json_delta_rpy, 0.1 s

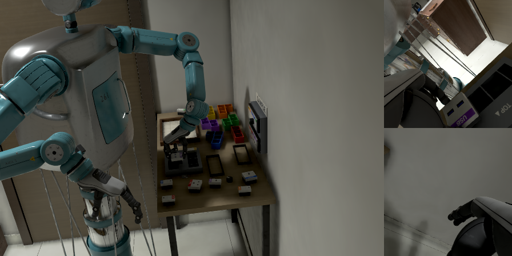R 276 -391 237, 0 0 -100, 100 0 0, 96, tips 15 -12 123, 21 106 124, 4 106 125. L 271 174 78, 4 -1 -100, 96 29 3, 25, tips 15 -19 124, 15 -73 125, 7 -45 63. Base. Camera 683 -1116 841, -23 87 -43, 97 21 -8

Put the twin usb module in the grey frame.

{"left": {"position": {"x": -7.1, "y": 4.8, "z": -2.0}, "grip": 0.10}}
